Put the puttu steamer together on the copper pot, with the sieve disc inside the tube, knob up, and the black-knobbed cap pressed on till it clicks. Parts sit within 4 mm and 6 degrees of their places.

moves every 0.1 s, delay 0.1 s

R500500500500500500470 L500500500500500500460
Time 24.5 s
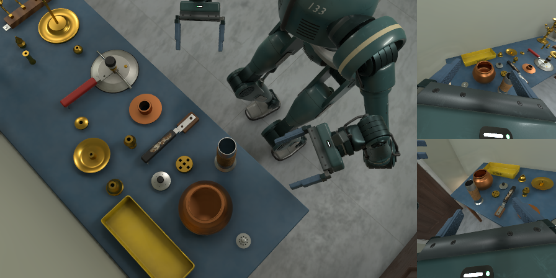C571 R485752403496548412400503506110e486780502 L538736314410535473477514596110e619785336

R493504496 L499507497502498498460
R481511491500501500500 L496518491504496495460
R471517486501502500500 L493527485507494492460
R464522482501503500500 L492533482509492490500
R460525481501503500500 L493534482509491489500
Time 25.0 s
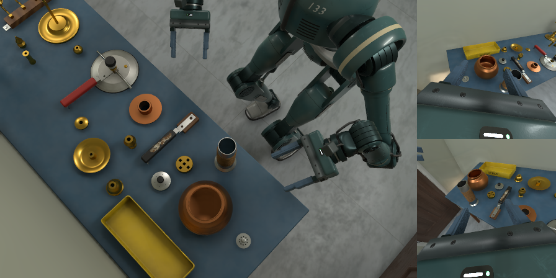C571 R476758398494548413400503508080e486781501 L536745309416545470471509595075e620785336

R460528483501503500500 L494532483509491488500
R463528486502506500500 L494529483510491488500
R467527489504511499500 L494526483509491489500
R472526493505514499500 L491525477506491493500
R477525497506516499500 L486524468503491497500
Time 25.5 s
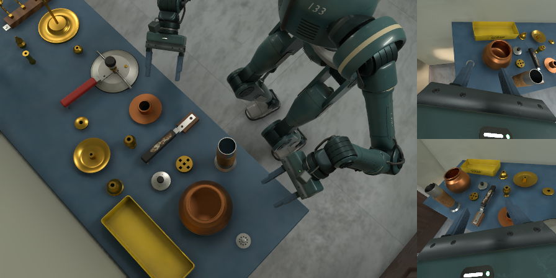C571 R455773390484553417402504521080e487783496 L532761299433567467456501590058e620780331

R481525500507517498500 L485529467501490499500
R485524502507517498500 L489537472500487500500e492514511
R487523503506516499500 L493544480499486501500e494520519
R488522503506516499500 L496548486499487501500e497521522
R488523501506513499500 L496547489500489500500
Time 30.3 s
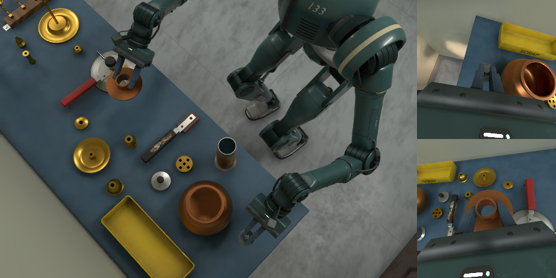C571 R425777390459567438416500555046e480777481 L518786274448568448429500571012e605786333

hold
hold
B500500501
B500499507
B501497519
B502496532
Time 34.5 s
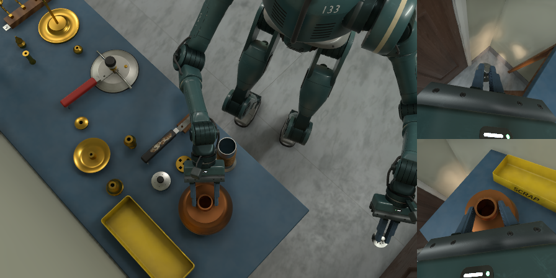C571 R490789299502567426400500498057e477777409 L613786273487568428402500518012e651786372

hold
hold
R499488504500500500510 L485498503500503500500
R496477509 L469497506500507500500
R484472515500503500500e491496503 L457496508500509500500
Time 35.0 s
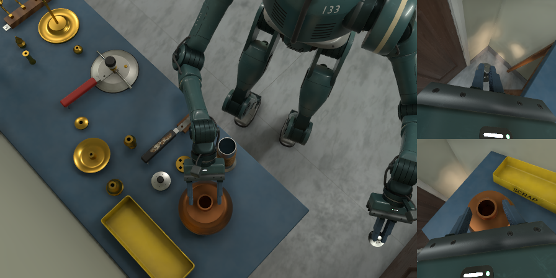C571 R489785300502567425400500498070e476777409 L609786274484568428402500521012e650786371

R473475519501506500500 L451495509500510500500
R465483520500508500500 L448494510500511500500
R459491520500508500500 L448495511500511501500
R457496520500509500500 L448495511500511501500e474503490
R458497520500510500500 L448495510500511500500
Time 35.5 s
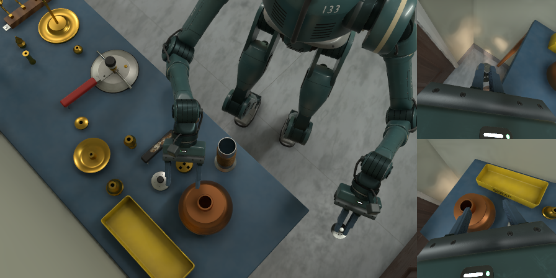C571 R472775311492567426401500510070e468775415 L582784279471568433408500540012e641787365

R462500519500509500500 L448495510500512500500
R467500516500507500500 L449495510500511500500
R475500512500506500500 L449495511500511500500
R482501509500504500500 L449495511500511501500e470497492
R490500505500502500500 L449495511500511501500e470496492
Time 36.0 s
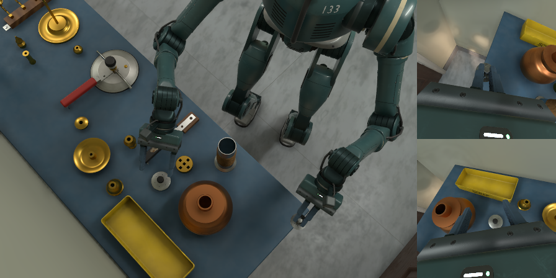C571 R454775320482567428403500525070e461775424 L553781285457568440419500558012e626786359

L448495511499511500500e478488486
R500500499 L449495511499511500500e478486486
L450495511500511501500
L449495511500511501500
L450495511500511500500
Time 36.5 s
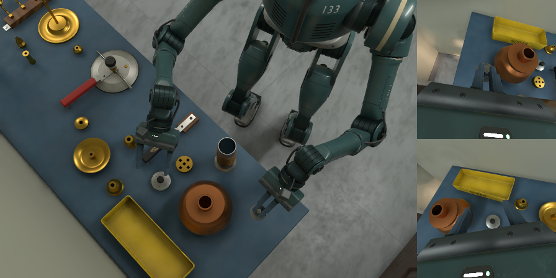C571 R452775320481567428403500526070e460775425 L524778291446568450433500574012e611781353

L454495510500510500500
L460495509500509500500
L469497507500507501500
L478498505500505501500
L488499503
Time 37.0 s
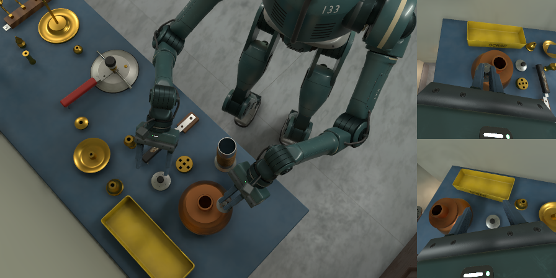C571 R452775320481567428403500526070e460775425 L503776295439568459445500584012e595774351

L496499501
L499500500500500500500
L500500500
hold
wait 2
L489500502
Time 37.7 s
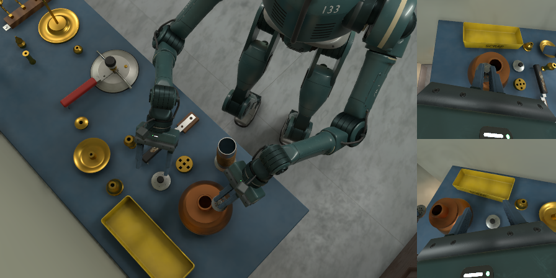C571 R452775320481567428403500526070e460775425 L500776296437568461447500585012e593772351

L478500504e487489497
L476501504e486488498
L481503503e487492501
L488505502e493496501
L495507501e500498498
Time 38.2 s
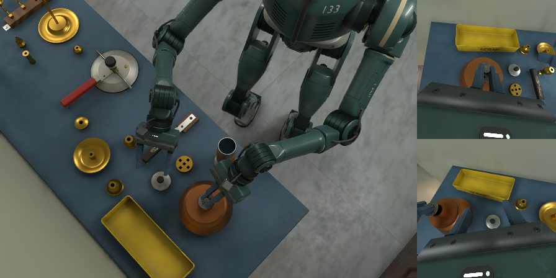C571 R452775320481567428403500526070e460775425 L490777298438568461447500585012e587768350

L499507500e504499497
L501506500e504499497
L501505500
L500505500
hold
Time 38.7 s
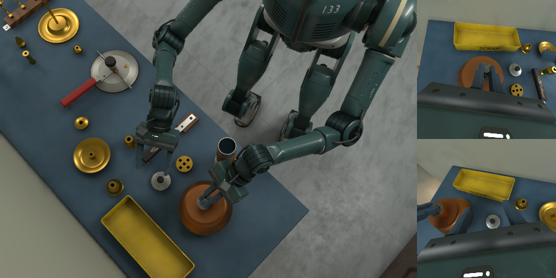C571 R452775320481567428403500526070e460775425 L490780298437568461447500585012e588768350

L500503501
hold
hold
L500502500500500499510
L500500500500500499514
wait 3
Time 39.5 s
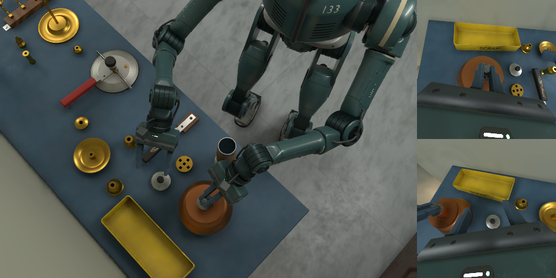C571 R452775320481567428403500526070e460775425 L490780298438568461447501585012e588768350

hold
hold
hold
hold
R502515504500500500496 L505485504500500500540
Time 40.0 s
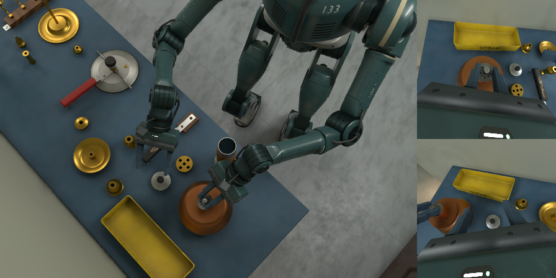C571 R452775320481567428403500526070e460775425 L490781298438568461447501585026e588768350

R503531508e506517516 L512471511500500500540
R504539510 L520470524501502500540
R505539509499499500500 L526476535501504499540
R504532508 L530481541500504499540
R503523506 L531487545501504499536
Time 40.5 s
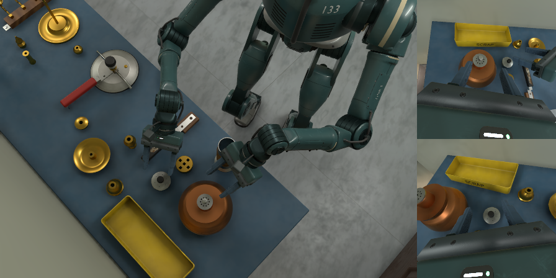C571 R454792324482566427403500525066e463783433 L499767310437568463450500587066e595769347

R502512503 L531495545501504498500
R500506502 L531502545501504498500e521517508
L531510546501504499500
R500500500 L529516544501504499500
L523523538501504498500
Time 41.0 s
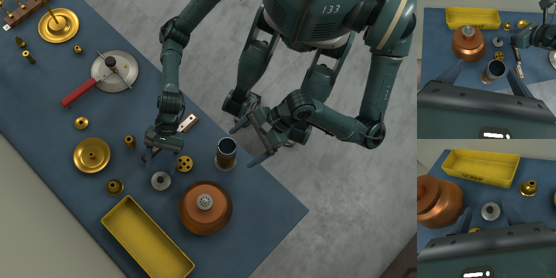C571 R455797326482566427403500525066e464785437 L516768335435569468456501590098e608777350

L515527531501503499500
L504526517
L496521504
L495513499
L497505500
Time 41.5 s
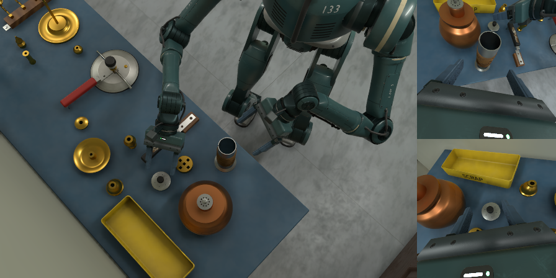C571 R455797326482566427403500525066e464785436 L521779345435570471459501591098e617785357

hold
hold
hold
R498513495500500500484 L490508495
R496526490 L480517489
R496531490 L473521485
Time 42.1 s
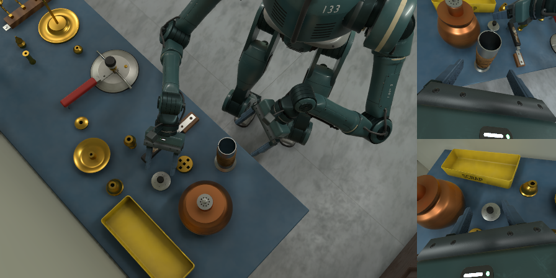C571 R454799325481566427403500525063e465785436 L518782344435570471459500591098e616785357

R497527493500500500480 L470521485500500500489
R499521496 L473518488
R500515498 L477513490499500500484
R500508500 L483508492
L488505495500500500500
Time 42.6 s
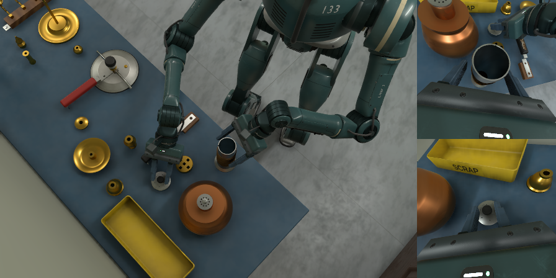C571 R453812321482566427403500525034e468787435 L504792337436571471459501591078e607785358

L494503498
hold
hold
R500500500500500500466 L501500500500500500460
L501500500500500500460
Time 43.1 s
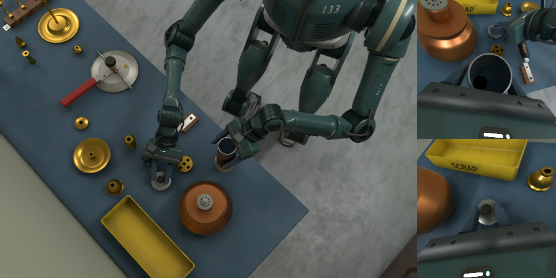C571 R453813322482566427403500525034e468787435 L500793336436571471460501591077e604785358

L500500500500500500460
L500500500500500500460
L500500500500500500490
L500500500500500500490
L500500500500500500490
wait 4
R500488500 L500486500
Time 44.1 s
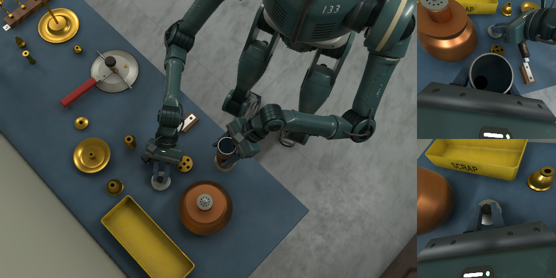C571 R453813322482566427403500525021e468787435 L501793336436571471460501591058e604785358

R500475500 L499471498
R500464500 L497459494
R500460500 L496455488500498500500e481480487
R500462500 L494454482500497500500e478477487
R500467500 L492455479500497500500
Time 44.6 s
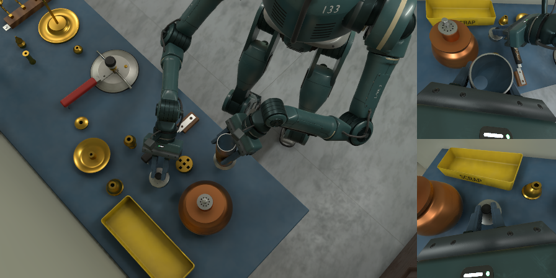C571 R453799321481566427403500525021e465784433 L500778333436571470458501591058e599778353

R500474500 L492456476499497500500
R500481500 L491457475499496500500
R500490500 L490460473500496500500
R500497500 L489464469500495500500
L487472463499496501500
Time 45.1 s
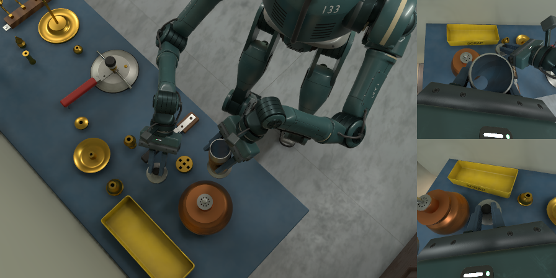C571 R453786321482566427403500525021e462780430 L495754319438571466452501588058e587761346

R500500500 L485480460499497501500
L486491460500497500500e484476500
L487500465500497500500e485483503
L491508476
L496511487
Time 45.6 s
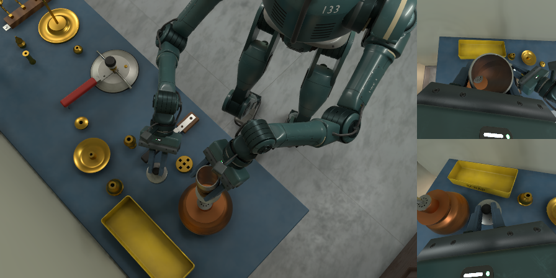C571 R453786321482566427403500525021e462780430 L488745301440571463447500585058e578746345

L498509494499499500500
L499505498
hold
hold
hold
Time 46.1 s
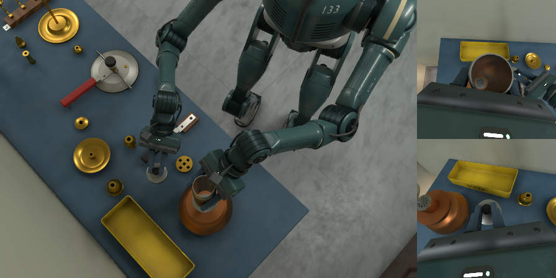C571 R453786321482566427403500525021e462780430 L486749295441571461446501584058e578746345

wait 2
L500511500
L499521500500500501500
L499521500
L500516500
L500513500
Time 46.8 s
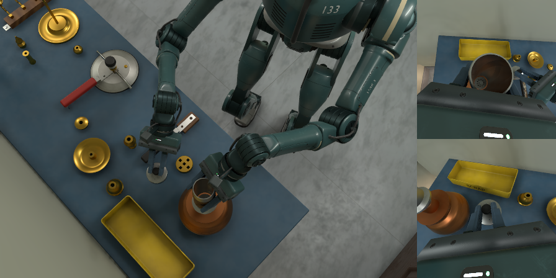C571 R453786321482566427403500525021e462780430 L486756295440570461446501584058e579751346

L500511500
L500510501
L500510501
L500510500
L501509500
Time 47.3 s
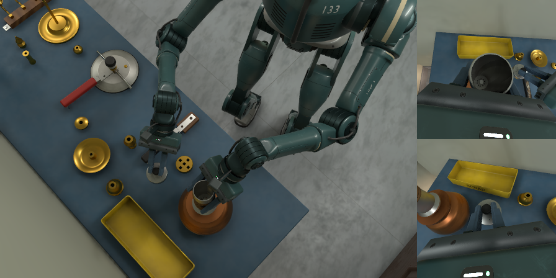C571 R453786321482566427403500525021e462780430 L485762295440570461446501584058e580754347

L501506500
hold
hold
L500502500501500499510
L500500500501500499514
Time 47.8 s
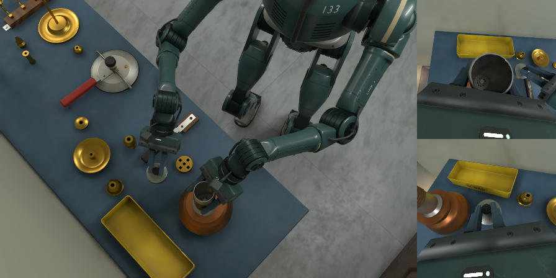C571 R453786321482566427403500525021e462780430 L486764295440570461446501584058e581756347

L500499500500500500500
L500499500
L500500500
hold
hold
R502483499500498500500 L511497507
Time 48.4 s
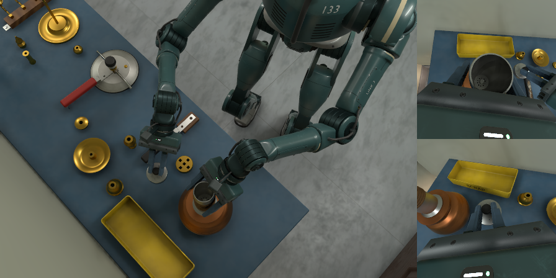C571 R453786321482566427403500525021e462780430 L486764295441571461446500584072e580755347

R504466498500495500500 L523495515
R508454497500494501500 L534494518e527521497
R511450495500493500500 L540495520500499500500
R516449491500493500500e499477474 L544497517500496501500
R520450488500493500500e503475471 L546500511500494501500
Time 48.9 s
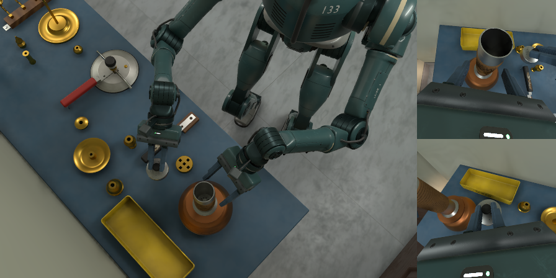C571 R456771320486566426402500518021e459772423 L497762302441570461446501584072e592764345

R526454486500493500500e506474469 L547502503499493501500
R529458484500493500500e509473469 L546503493499492501500
R530462483500493500500 L540504478499492501500
R529467483500494500500 L531503466499491501500
R523477487500496500500 L522503463499492501500
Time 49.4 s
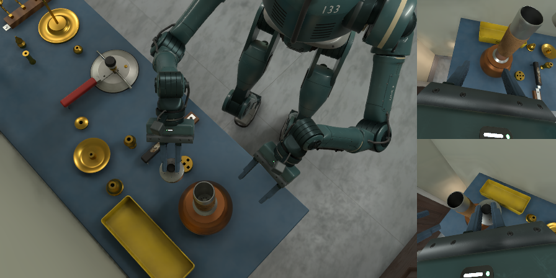C571 R470743312498566425400500503021e463758407 L523763301445568451435501576072e611771346

R515484491499497500500 L515502465499494501500
R508491495 L509501472500496501500
R503496498500499500500 L506500479500497501500
L503501489499498500500
L501501497
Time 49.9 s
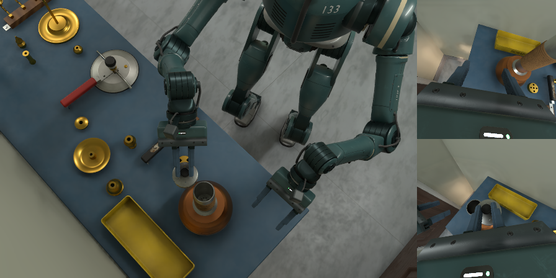C571 R478735307502566425400500498021e466751400 L531764286448566446427500569072e615769344

hold
hold
R500500500
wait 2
R511502492
R521505485
